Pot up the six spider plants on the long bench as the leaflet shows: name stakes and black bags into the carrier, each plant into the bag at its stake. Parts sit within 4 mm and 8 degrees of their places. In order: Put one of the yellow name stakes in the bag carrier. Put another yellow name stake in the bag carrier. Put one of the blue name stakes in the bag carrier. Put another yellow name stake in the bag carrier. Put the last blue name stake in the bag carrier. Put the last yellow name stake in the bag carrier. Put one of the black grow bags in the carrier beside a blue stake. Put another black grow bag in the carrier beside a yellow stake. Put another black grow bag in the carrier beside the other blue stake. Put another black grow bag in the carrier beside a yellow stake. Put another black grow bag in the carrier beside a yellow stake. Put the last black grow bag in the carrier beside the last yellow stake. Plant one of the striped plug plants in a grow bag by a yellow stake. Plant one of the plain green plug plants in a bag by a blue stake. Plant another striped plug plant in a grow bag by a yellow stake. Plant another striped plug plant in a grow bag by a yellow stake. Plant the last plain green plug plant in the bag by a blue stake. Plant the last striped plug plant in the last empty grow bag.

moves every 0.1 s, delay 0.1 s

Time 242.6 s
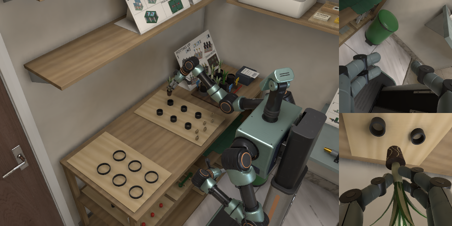C541 R501799656448584516470500405006t500489645i512512647m488512647e585791604 L570845525558553562577440479044t500531645i512470647m488470647e594823436

R541480531
R541480530
R541481530500500499500
R541482530
R542483529
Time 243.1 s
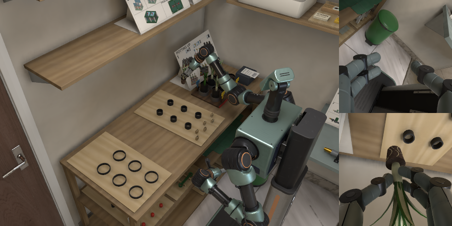C541 R523789673449584517470500405006t500489645i512512647m488512647e598788619 L570845525558553562577440479044t500531645i512470647m488470647e594823436

R543483529500501499500
R543484529
R544486528500501499500
R544488528
R545489528500501499500
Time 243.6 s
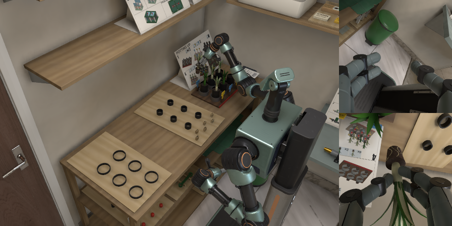C541 R547781690450585517469500405006t500489645i512512647m488512647e614781631 L570845525558553562577440479044t500531645i512470647m488470647e594823436

R546491528
R545494526500501500500
R547499526
R547505524500501499500
R548513522500502499500
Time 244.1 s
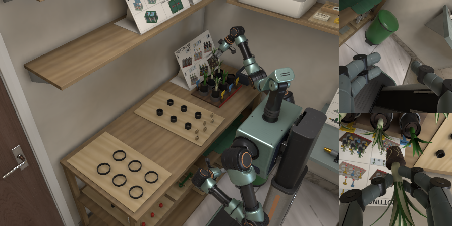C541 R572778705451585517467500405006t500489645i512512647m488512647e630774638 L570845525558553562577440479044t500531645i512470647m488470647e594823436

R545519518
R543527515500501499500
R540532511
R534535507
R529534505
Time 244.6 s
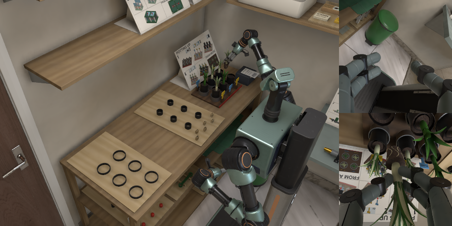C541 R597791715452586518465500406006t500489645i512512647m488512647e648775638 L570845525558553562577440479044t500531645i512470647m488470647e594823436

R521527502
R514519500
R507509499
hold
hold
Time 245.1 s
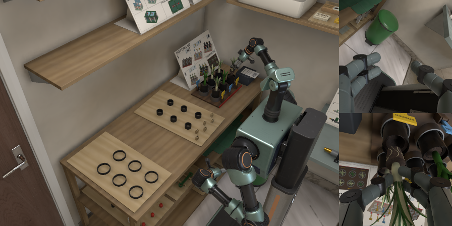C541 R607804717452586518465500406006t500489645i512512647m488512646e659778635 L570845525558553562577440479044t500531645i512470647m488470647e594823436

hold
hold
hold
R499498497
hold
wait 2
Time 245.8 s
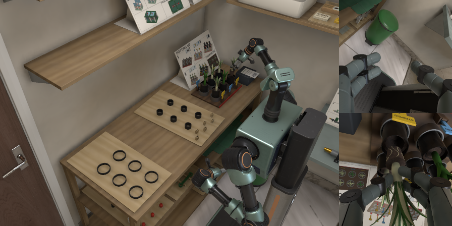C541 R607804717453586518465500406006t500489645i512512647m488512646e660778635 L570845525558553562577440479044t500531645i512470647m488470647e594823436

R500500500497501500500
R499503501494501500500
R498510500495500499500
R498517499497499499500t500507497i500493496m500494497
R500520499
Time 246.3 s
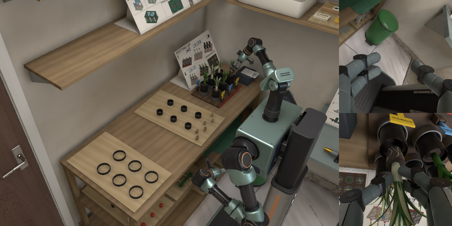C541 R606808717453587512465494407006t500489645i512512647m488512646e654778636 L570845525558553562577440479044t500531645i512470647m488470647e594823436

R501520499
R501518498
R500516498t500505498i500495498m500496498
R500508499t500502500i500498500m500499500
Rt500499500i500501500m500501500
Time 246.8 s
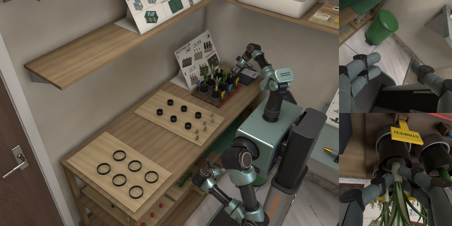C541 R606819717453588511465494406006t500489645i512511646m488512646e654781635 L570845525558553562577440479044t500531645i512470647m488470647e594823436

Rt500498500i500502500m500502500
Rt500497500i500504500m500503500
Rt500496500i500505500m500504500
Rt500493500i500506500m500506500
hold
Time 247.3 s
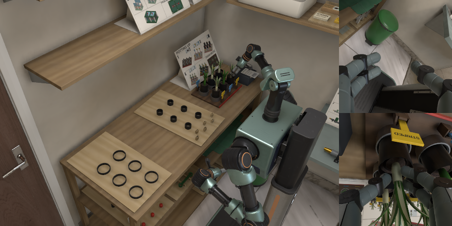C541 R606819717453588511465494406015t500484646i512516646m488516646e654782635 L570845525558553562577440479044t500531645i512470647m488470647e594823436

hold
hold
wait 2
R506494496
R513488494
R523481491
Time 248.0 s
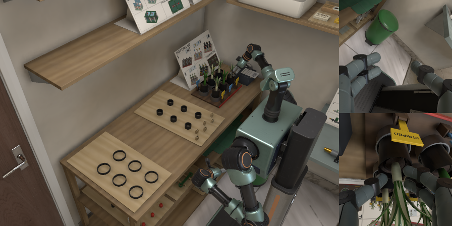C541 R607818717453588511465494406023t500479646i512520646m488520646e655782635 L570845525558553562577440479044t500531645i512470647m488470647e594823436

R529477488
R531476488499500498500
R529478489498499496500t500496500i500504501m500504501
R525481491498499494500t500487500i500513501m500513501
R521483493497499491500t500480500i500521500m500520500
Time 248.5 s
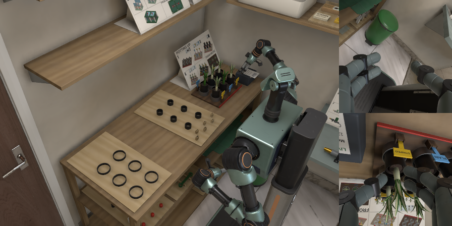C541 R622807712456589510465494406025t500478646i512520646m488520646e671774633 L570845525558553562577440479044t500531645i512470647m488470647e594823436

R519480494497500489500t500475500i500525500m500525500
R518477495498501489500t500474500i500527500m500527500
R515479495499501492500t500473499i500527499m500527499
R511484495499500495500t500474499i500523500m500523500
R507491497500500497500t500482499i500514500m500514500
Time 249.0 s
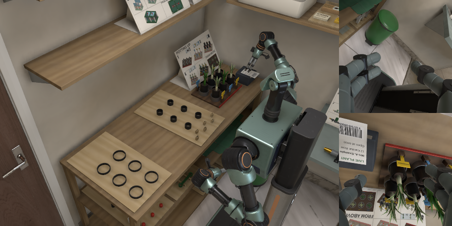C541 R632797710472596507464496407097t500443646i512556647m488556648e670770634 L570845525558553562577440479044t500531645i512470647m488470647e594823436

Rt500492499i500510499m500510499
R500499499500500499500t500497500
Rt500499500
Ri500501500
hold
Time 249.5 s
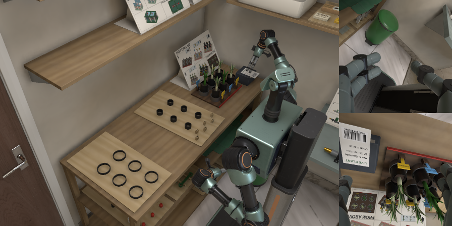C541 R634795709475597506464497407126t500424645i512574646m488573647e668770635 L570845525558553562577440479044t500531645i512470647m488470647e594823436

hold
hold
hold
hold
hold
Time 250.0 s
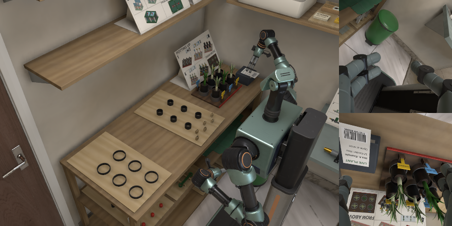C541 R634795709475597506464497407126t500424645i512574646m488574647e668770635 L570845525558553562577440479044t500531645i512470647m488470647e594823436

hold
hold
hold
hold
hold
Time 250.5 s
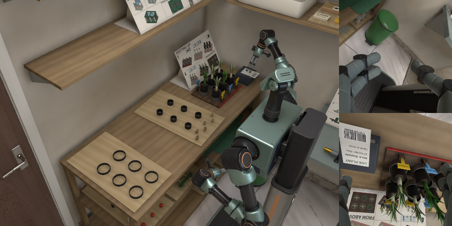C541 R634795709475597506464497407126t500424645i512574646m488574647e668770635 L570845525558553562577440479044t500531645i512470647m488470647e594823436

done
